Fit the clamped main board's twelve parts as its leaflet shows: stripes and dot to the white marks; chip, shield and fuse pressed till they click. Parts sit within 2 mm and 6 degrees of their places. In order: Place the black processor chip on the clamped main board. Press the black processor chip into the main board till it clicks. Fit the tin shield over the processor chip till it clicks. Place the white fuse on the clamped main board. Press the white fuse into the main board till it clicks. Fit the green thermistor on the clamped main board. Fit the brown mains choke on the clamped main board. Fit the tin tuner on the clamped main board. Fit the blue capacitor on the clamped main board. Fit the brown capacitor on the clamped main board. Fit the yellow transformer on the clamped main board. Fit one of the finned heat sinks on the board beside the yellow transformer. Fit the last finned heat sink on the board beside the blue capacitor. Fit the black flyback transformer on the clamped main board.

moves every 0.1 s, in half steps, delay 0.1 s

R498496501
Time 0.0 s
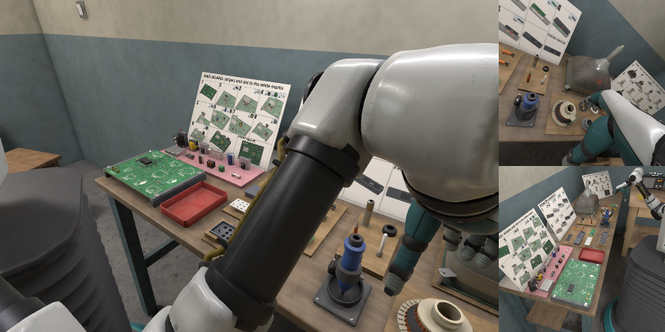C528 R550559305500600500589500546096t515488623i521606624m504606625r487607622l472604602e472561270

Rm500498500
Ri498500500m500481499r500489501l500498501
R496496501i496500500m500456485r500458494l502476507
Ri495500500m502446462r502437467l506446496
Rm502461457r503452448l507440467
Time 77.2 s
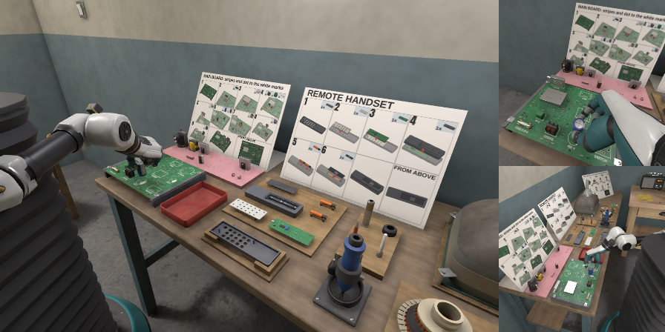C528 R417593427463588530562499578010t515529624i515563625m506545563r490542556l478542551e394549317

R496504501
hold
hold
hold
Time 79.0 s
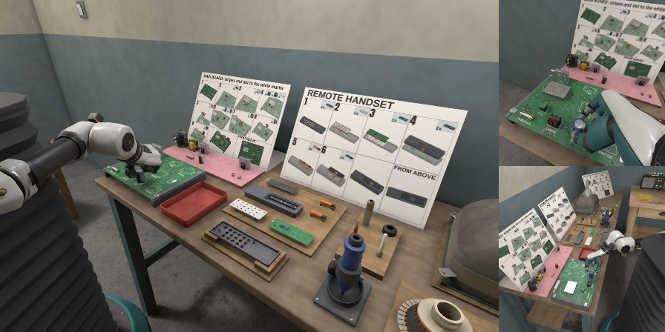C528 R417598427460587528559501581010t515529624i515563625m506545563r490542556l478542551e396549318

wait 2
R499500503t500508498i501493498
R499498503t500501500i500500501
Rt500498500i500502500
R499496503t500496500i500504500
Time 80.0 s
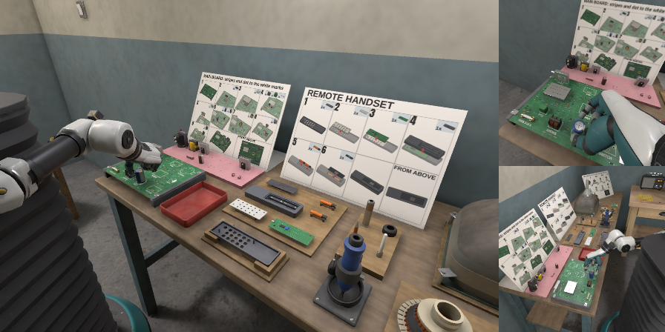C528 R417594427460587528559501581020t515522625i515571625m506543566r490540559l478540553e398549318

R548462539504502505500t500501500m500501506r500499503l500500502
R569482554505500507500r500500502l500500503
R581496563506502509500r500500502
R584500566507502506500m500501501r500500502
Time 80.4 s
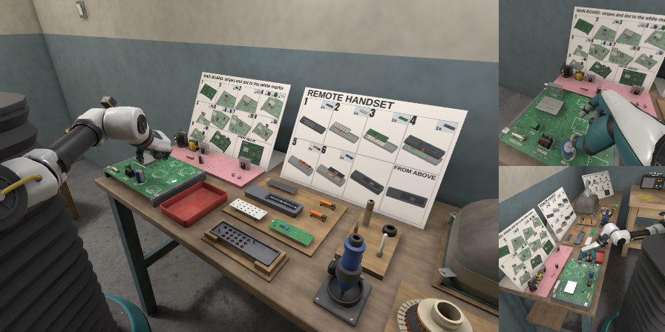C528 R428589436457585531560501580020t515523625i515572626m506543573r490540563l478539557e418547324

R584500566507502506500r500500502l500500502
R583502564507502506500
R583504564507504506500
R583510562507504506500r500500501l501500500
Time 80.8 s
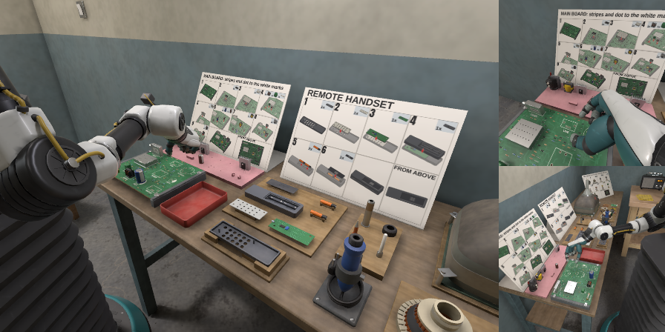C528 R445589449453581535561501580020t515523625i515572626m506544574r490540565l478539559e431545337

R577516558504502505500
R565520550504502505500
R544522534503502503500
R522520517503502501500
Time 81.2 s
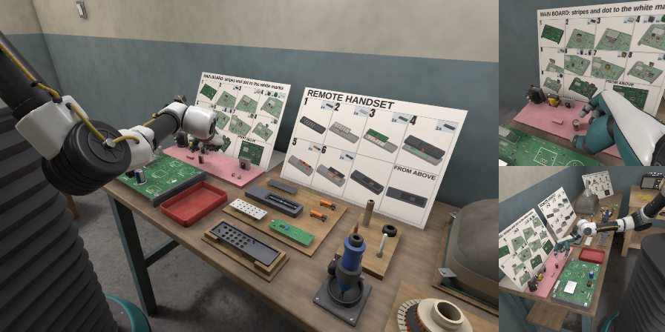C528 R460593461450577539562501579020t515523625i515572626m506544574r490540566l479539559e436545350

R506512504
hold
hold
hold
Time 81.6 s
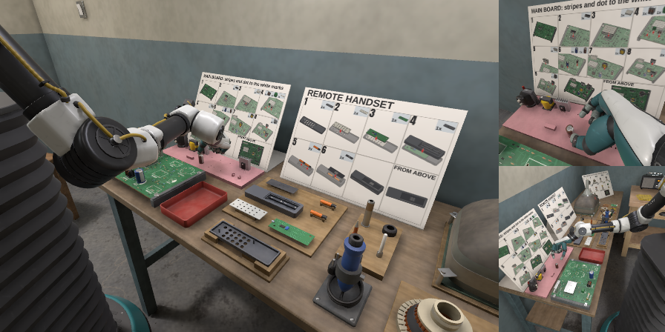C528 R462596462450577540562500578020t515523625i515572626m506544574r490540566l479539559e435546352

hold
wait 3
R491506504501502502500t500503499i500497499
R484518508t500508498i500492498m500500499r500501498l500500499
R478530515t500503500i500497500m500500501r500501500l500499500
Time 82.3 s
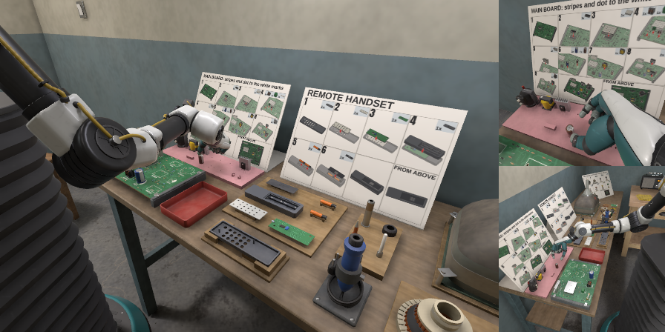C528 R461597462449576540563500578017t515524624i515570625m506544574r490540566l479539559e433547353

R477532518t500505499i500495499m500500499r500500499l500500499
R480526514t500510498i501490498m500500497r500500497l500500497
R487514510t500500501i500499500m500500501r500500501l500500501
R493506503t500503500i500497500m500499500r499500500l501500500
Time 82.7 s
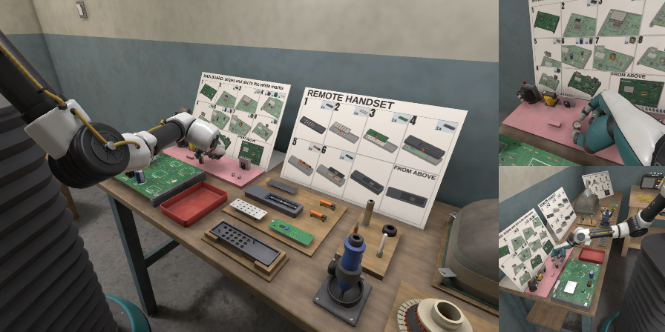C528 R457603465449576541563500578005t515533623i516562624m506544572r490540564l479539557e429550357

Rt500493502i499506502m500500502r500500502l500500502
Rt500495501
hold
Ri500501500
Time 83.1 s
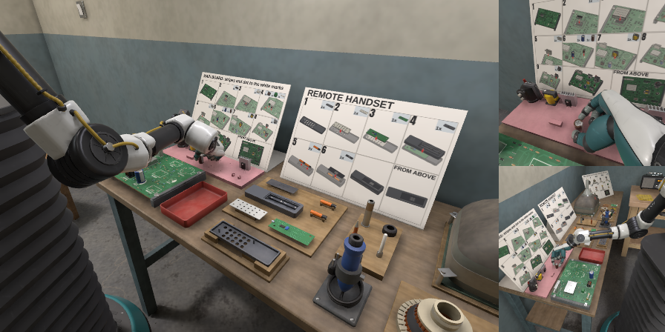C528 R457604465449576540563500578013t515527625i515567626m506543574r490540566l478539559e428550357

R498498501t500507500i500493500
R499498503
R499498503t500506500i501493500
Rt500503500i501494500
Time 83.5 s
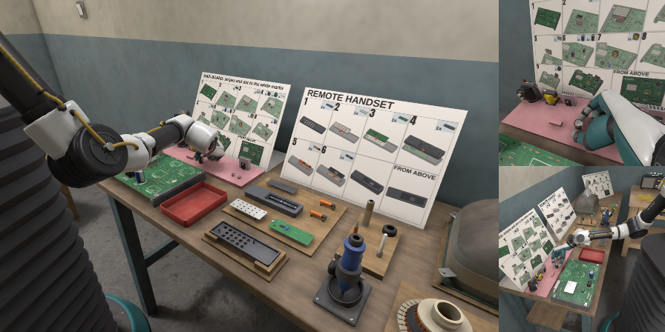C528 R457604466449576540563500578006t515532625i515562626m506543574r490540566l478539560e428550358

Rt500505498i501493498
Rt500510496i501490496m500500497r500500498l501501498
Rt501514495i502488495r500500497
Rm500500497r500500497l501500497
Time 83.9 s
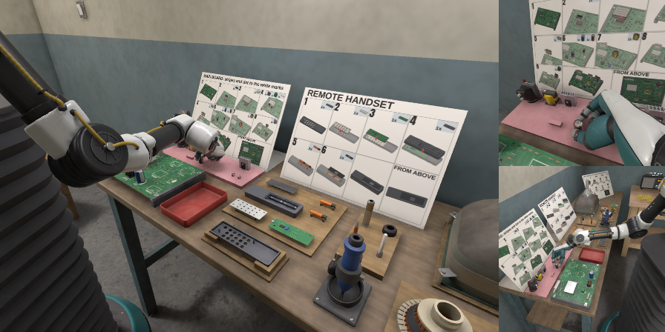C528 R457604466449576540563500578005t515532624i515560626m506544572r490540565l479540558e428550358

R498490501m500500497r500500497l500500498
R497478499t502512497m500500497r500500497l500500498
R492466484m500500497r500500497l500500498
R481456458
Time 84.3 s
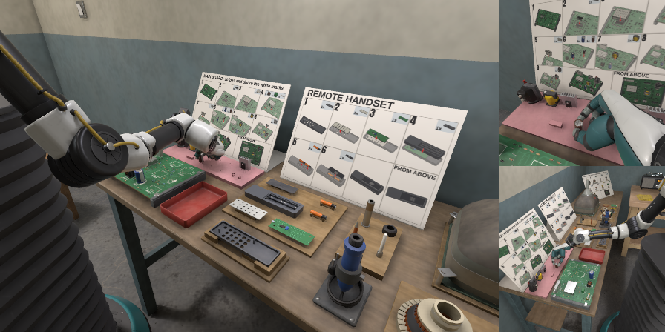C528 R457602466449576540563500578005t515532624i516560625m506544569r490540561l479540555e429549355

R468456431m500500497r500501497l500501498
R458464411
R453476398m500500497r500501498l500501498
R452486394
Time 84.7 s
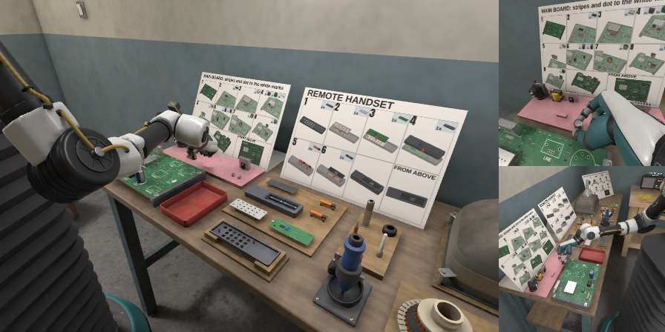C528 R451594451450577540563500578005t516532624i516560625m507544565r490541558l479541553e432544334

R453492403m500501498r499501498l500501498
R456500412
R467508433
R482516464
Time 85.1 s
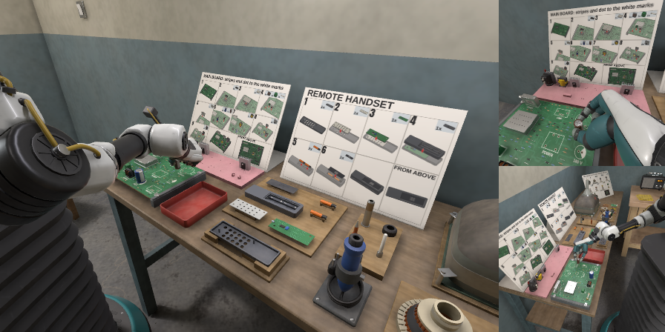C528 R442594431450577541563500578005t516532624i516560625m507545563r490542556l478542551e433535316

R491514488
hold
hold
hold
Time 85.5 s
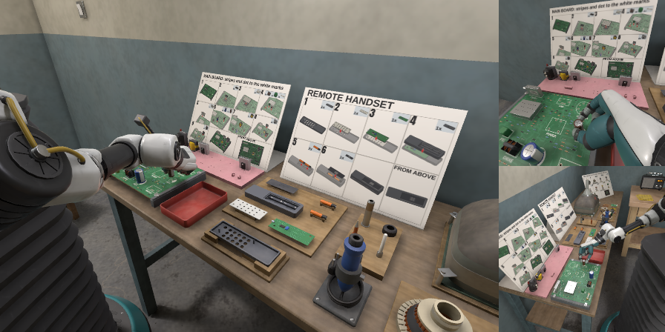C528 R441596428450576541563500578005t516532624i516560625m507545563r490542556l478542551e432535315

hold
hold
hold
R499498503
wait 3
R501506502500498500500
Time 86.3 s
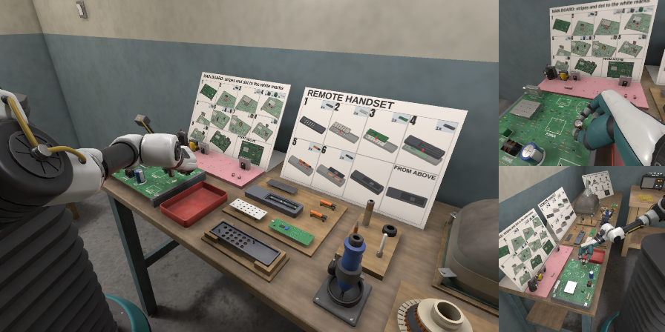C528 R441596428450576541563500578005t516532624i516560625m507545563r490542556l478542551e432535315

R503512501500496500500
R503512501
R500510500
R498508501
